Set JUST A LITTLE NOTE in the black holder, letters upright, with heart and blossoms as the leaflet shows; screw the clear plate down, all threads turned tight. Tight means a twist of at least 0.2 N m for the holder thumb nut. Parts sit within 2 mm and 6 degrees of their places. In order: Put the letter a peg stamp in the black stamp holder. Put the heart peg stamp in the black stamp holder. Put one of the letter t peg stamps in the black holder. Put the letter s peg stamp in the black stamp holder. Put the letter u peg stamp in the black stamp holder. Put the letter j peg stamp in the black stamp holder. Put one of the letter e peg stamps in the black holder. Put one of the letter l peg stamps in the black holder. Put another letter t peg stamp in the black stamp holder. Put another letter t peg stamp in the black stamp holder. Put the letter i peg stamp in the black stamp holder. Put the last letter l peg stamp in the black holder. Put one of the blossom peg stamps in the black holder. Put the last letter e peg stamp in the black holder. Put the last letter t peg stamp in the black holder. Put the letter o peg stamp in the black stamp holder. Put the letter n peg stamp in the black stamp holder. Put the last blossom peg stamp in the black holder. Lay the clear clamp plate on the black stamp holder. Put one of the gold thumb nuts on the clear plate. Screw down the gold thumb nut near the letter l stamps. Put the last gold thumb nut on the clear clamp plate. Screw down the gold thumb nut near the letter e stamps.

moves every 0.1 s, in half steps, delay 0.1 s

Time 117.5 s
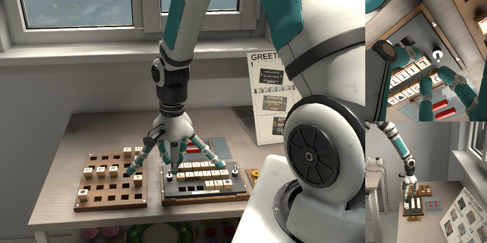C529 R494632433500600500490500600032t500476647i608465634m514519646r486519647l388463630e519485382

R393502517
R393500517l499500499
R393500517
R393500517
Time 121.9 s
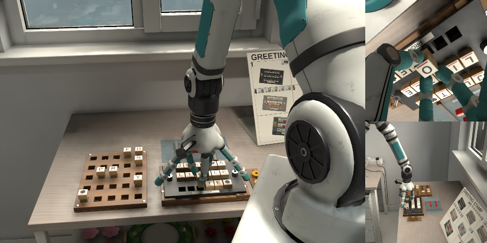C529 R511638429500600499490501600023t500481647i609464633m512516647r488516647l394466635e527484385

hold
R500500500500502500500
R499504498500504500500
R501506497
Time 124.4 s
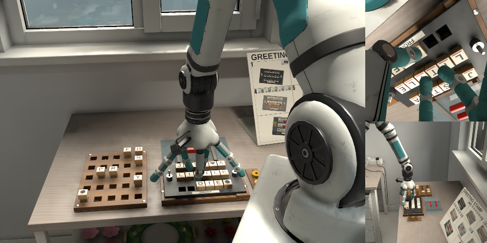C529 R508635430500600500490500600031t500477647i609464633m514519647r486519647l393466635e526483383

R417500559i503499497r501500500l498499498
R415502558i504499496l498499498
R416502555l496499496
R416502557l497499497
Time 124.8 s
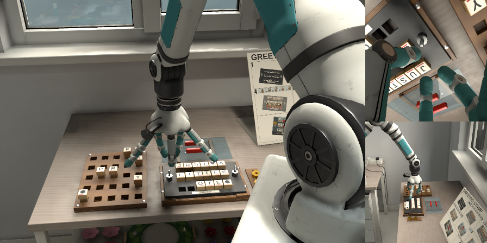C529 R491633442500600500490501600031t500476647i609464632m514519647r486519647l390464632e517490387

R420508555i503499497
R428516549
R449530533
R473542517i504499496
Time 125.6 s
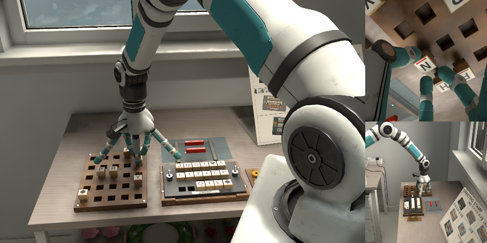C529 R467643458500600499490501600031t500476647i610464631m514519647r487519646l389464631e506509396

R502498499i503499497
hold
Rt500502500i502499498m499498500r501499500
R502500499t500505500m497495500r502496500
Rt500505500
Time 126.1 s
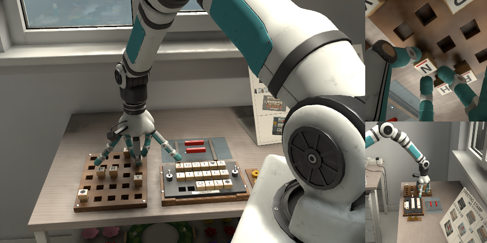C529 R468644458500600500490500600030t500477647i611464631m513519647r487519647l389464631e506509396

R502500499t500505500m497495500r503496500
Rt500502499m499498499r501499499l499500499
Rt500502498i500501500m499498498l500501500
R501496497i499501501r500499499l501501501
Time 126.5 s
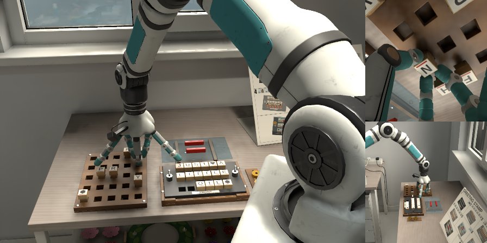C529 R468644458500600500490500600023t500481647i611464631m511515648r489516647l389464631e506509397

R501480497i499501501l501500501
R501460497m499499499
R505436496
R513420490i501499499
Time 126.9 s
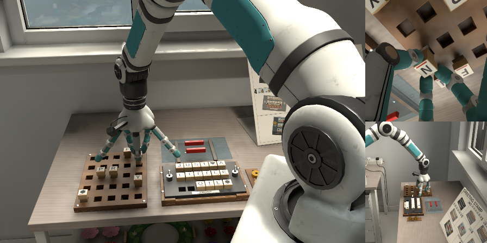C529 R468640458500600500490500600023t500481646i608465634m511516646r488516646l392465633e506507395

R540436468
R566466449
R581486437
R582494435
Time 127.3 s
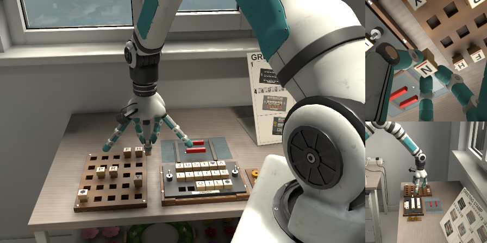C529 R478627450500600500490500600023t500481646i609465633m511516646r488516646l391464633e513494388

R583498432
R581500433
R580504436
R574510441
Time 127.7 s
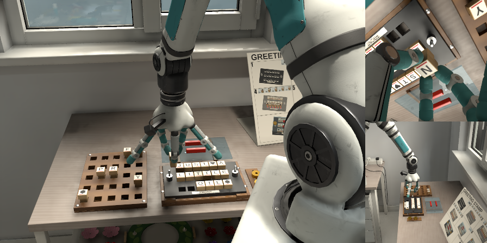C529 R496627436499600500490500600023t500481646i609465633m511516646r488516646l391464633e521484382

R551528458
R527544478
R510544493
R504530498
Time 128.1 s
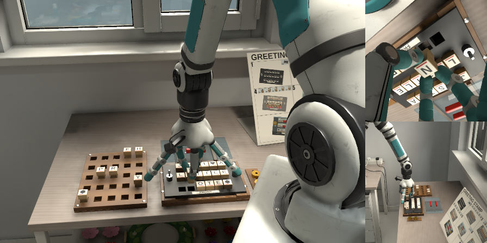C529 R505635428500600500490500600023t500481646i609465633m511516646r488516646l391464633e525482382

R501514497m500498500r500498499
R501502497
hold
hold
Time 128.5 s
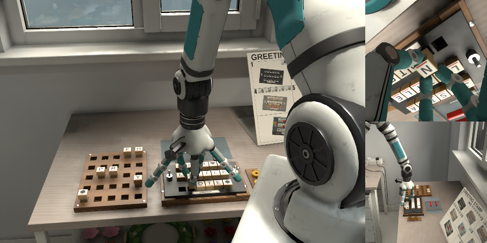C529 R505638428500600500490500600023t500481646i609465633m511516647r488516646l391464633e524485384

R500502500500504500500
R498506501500508500500
R500508500
R500508500
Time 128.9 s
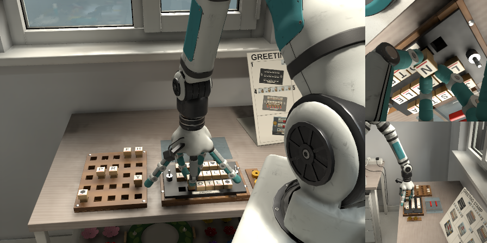C529 R505638428500600500493500600023t500481646i609465633m511516647r488516646l391464633e523486385

R502514499500496500500
R502522499500494500500
R502522499
R502516499
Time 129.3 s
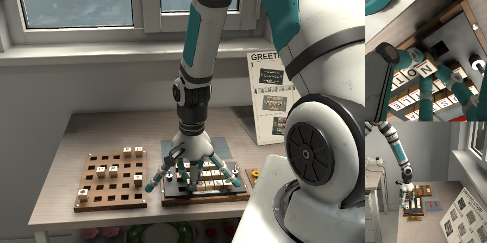C529 R505643428500600499491501600023t500480646i609465633m511516647r488516646l391464633e522488387

R501510497
hold
R502502499r501501500
hold
hold
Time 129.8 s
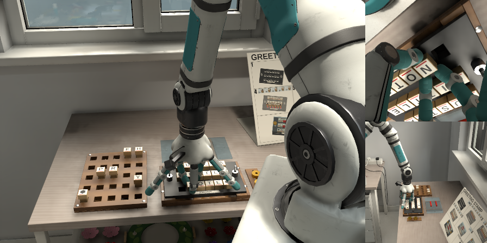C529 R505644428500600500491500600022t500480646i609465633m511514647r488515645l391464633e522489389

R501502497
Rt500501500r500501500
R501500497t500499500m501500500
R501498497m501501500r499501500
R501496497t500499500
R501492497t500499500m501501500r499501500
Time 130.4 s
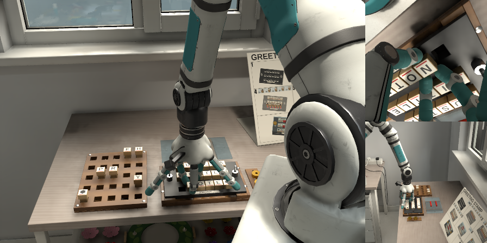C529 R505644428500600500491500600024t500479647i609465633m512515647r488515645l391464633e522489388

R501478497t500498500m502502500r498502500
R496460497
R476446496r499501500
R450444493i502499498m501502500r500501501l498499498
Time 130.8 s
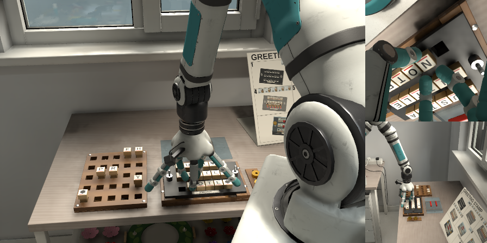C529 R505641428500600500491500600027t500477647i609465633m513517647r487517645l391464633e523486385

R421464491500498500500i503499497l497499497
R402486489i503499497r500501501
R394500486i504499497l497499497
R394502486l496499496
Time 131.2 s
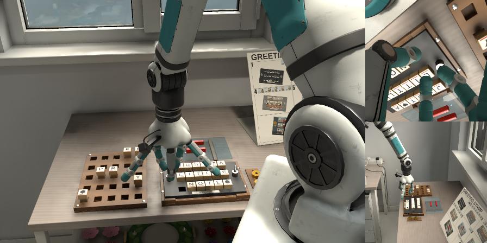C529 R489632426500600500490500600030t500477647i609464632m514519647r486519646l390464632e517484379

R395502488
R395502488
R394502486
R397502487
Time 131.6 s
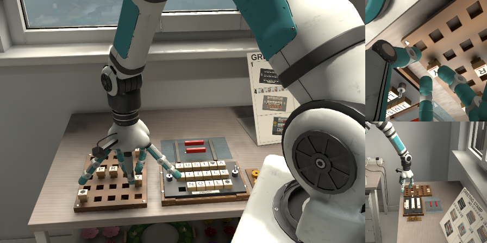C529 R465633423501600500490500600031t500477647i612463629m514519647r486519647l390464632e505489377

R399506488
R406512489
R431528490
R460542495
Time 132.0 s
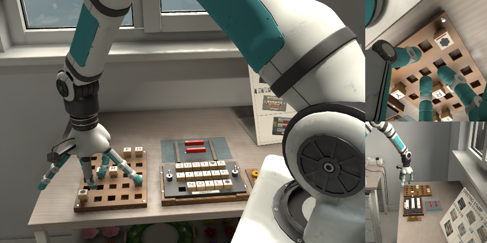C529 R443635421501600500490500600031t500477647i613463629m514519647r486519647l390464632e494496376

R484540499
R497528499
R502514499
hold
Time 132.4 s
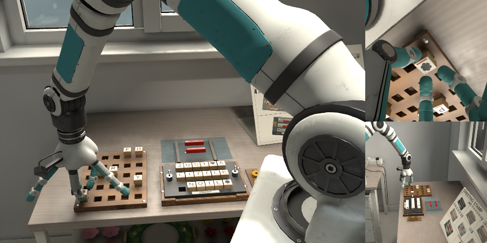C529 R437643420501600500490500600031t500477647i613463629m514519647r486519647l390464632e489503377

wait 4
R503498501
hold
hold
hold
R500500500t500504500m498497500r502497500l497499497
R500502500t500505500m497496500r503496500
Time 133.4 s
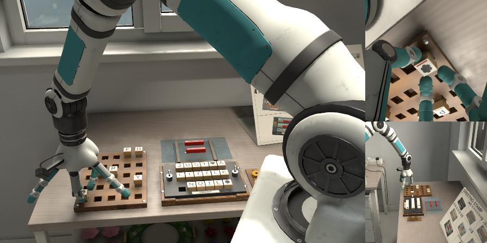C529 R437644420500600500490500600031t500477647i613463629m514519647r486519647l390464632e489504378

Rt500505500m497496500r503496500
Rt500501500m499500500r501499500l498499498
Rt500502499i498501502m499499499r501499499l499500499
R502496499t500502498i496501504l501500500
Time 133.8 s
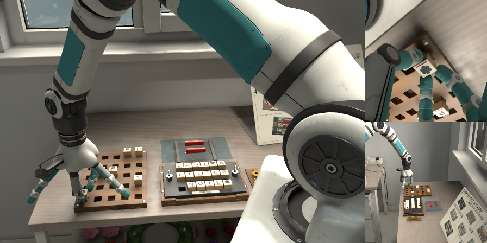C529 R437644420500600500490500600024t500480647i613463629m512516647r488516647l389464631e488504378

R502482499t500504499i495502505m498497499r502497499l501500501
R503460501t500504499m499497499
R509432500i499500501l499500499
R521418501
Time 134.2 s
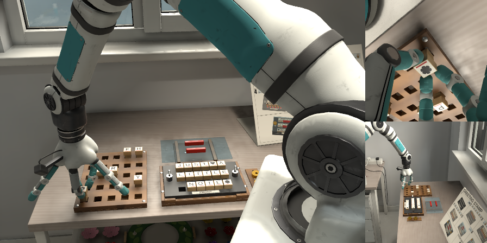C529 R437640420500600500490500600023t500481647i609465633m511516647r489516647l392465633e490502377

R556438507
R589470511l502501501
R606490514
R608496513r501497498l502501502
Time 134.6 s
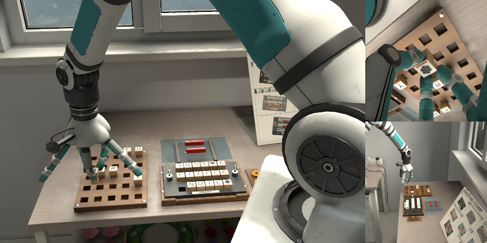C529 R445628421500600500490500600023t500481647i609465633m512516647r489516647l392465633e499490374

R610498512
R610498512
R610500512
R607500511
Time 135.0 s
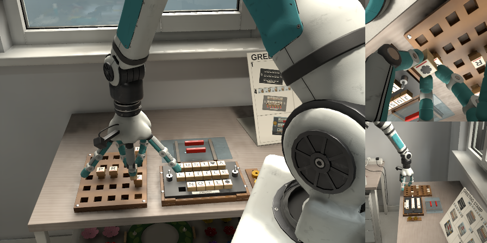C529 R472627425499600500490500600023t500481647i609464633m512516647r489516647l394466635e511484376

R604502510
R597508509r500497499l499499499
R568528508
R537544504
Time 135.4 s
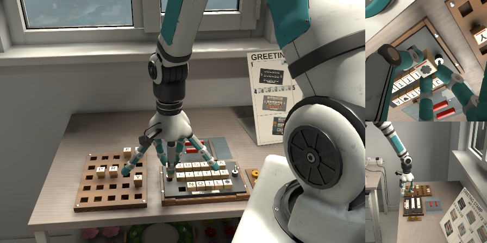C529 R494628427499600500490500600023t500481647i609464633m512516647r489516647l394466635e521481378

R516544501
R504530500
R501514497
hold
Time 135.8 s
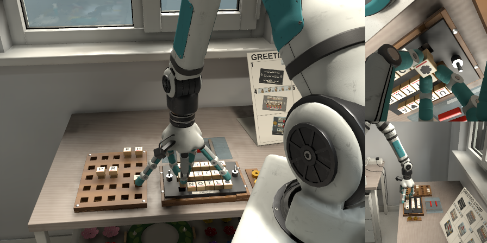C529 R499637428500600499490501600023t500481647i609464633m512516647r488516647l393465635e521485384

hold
hold
R499502498
R498504496
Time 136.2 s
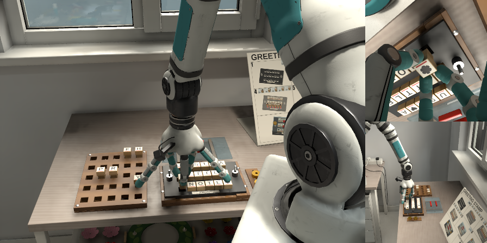C529 R499638428500600500490500600023t500481647i609464633m512516647r488516647l393465635e520486384

R500506496
R501510497
R502516499
R502520499t500504498m500497499r501498500
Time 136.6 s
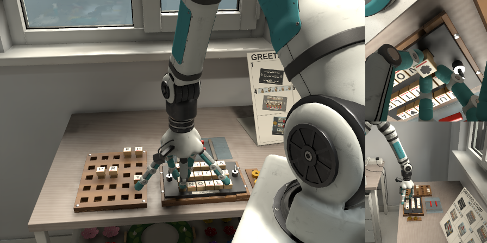C529 R499640427500600500490500600023t500481647i609464633m512516647r488516647l393465635e520487385

R503520501
R503516501
R500510500
R500504500
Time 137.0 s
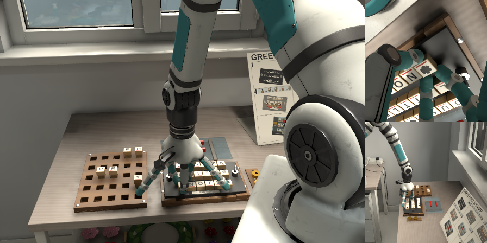C529 R499644428500600499490501600022t500481647i609464633m512515647r488516647l393465635e519490387

hold
hold
R501502497t500502499m500499500r500499499
Rt500501500m500501500r500501500
R501500497t500499500
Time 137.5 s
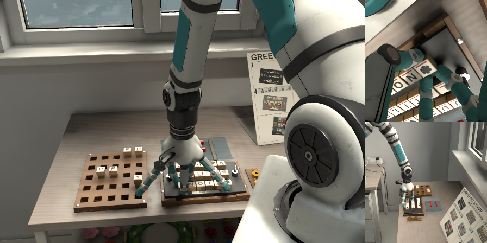C529 R499644428500600500490500600022t500481647i609464633m511515647r489515647l393465635e519490388

R501498497t500499500m501501500r499501500
R501496497t500498500
R502494499m502501500r498501500
R500484500t500496500m504503500r497503500
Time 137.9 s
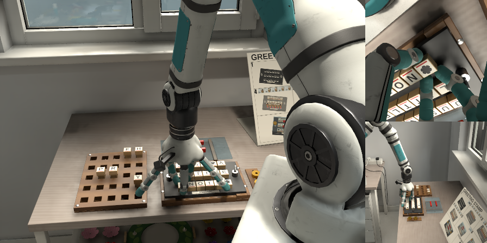C529 R499644427500600500490500600025t500479647i609464633m511516647r488517647l393465635e519490387

R500474500m504504500r497503500
R500472500m503503500
R502478499i501500499m500501500r499501500l498499498
R503486501i503499498m499499500r501500500l496499497
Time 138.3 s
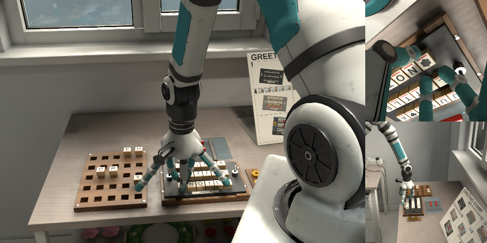C529 R499640427500600500490500600033t500476647i609464633m515520647r485520647l393465635e520487385

Rt500501500i503499497l495499496
Ri504499497
Rt500501500l498499498
Rt500500499
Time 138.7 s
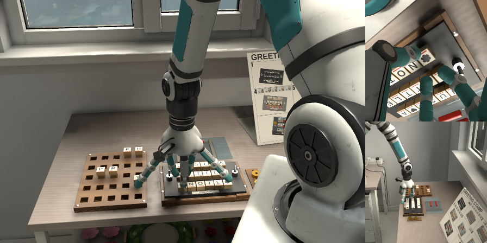C529 R499638428500600500490500600032t500476647i612463630m514519647r486520647l388464630e520486384

hold
R501490502t500498500i501500499m501502500r499501500l499500499
R502476508t500494500m503505500r496504500
R506470532t500491500i502499498m505508500r495507500
R514478567t500490500m506509500r493509500l498499498
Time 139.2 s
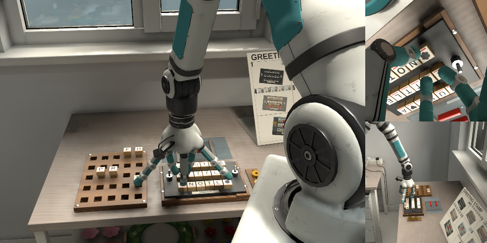C529 R499637428500600500490500600033t500475647i611464631m515520647r486520647l389464631e521485383

R519490593t500489500m507509500r493509500
R523496604t500489500i501500499m507509500r493510500
R522498607t500490500m506509500r494509500l499500499
R521500605m504506500
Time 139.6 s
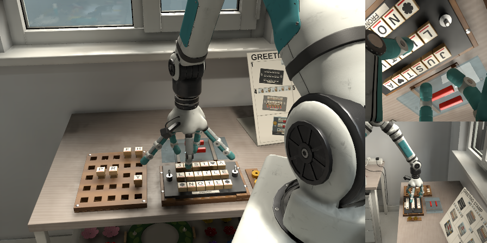C529 R503633447500600499490501600062t500460647i613463629m523531647r477531647l387463629e524489390

R520500603
R522500602i502499498
R519512586
R513528560
